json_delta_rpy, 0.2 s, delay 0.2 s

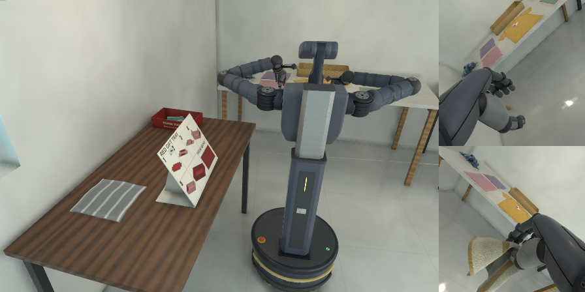R 520 -164 1019, 34 6 -94, 92 16 35, 4, tips 12 41 122, 21 59 125, 5 61 125, -13 56 122, -28 59 109. L 482 155 1055, 10 -2 -99, -97 23 -11, 52, tips 15 -13 124, 21 -80 125, 4 -80 126, -13 -81 122, -27 -83 110. Base. Camera -1439 166 1703, 85 18 -50, 20 -98 -1

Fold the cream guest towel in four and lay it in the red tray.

{"right": {"grip": 0.00}, "base": {"forward": 41.5, "left": 0.0, "turn_left": 0.0}}
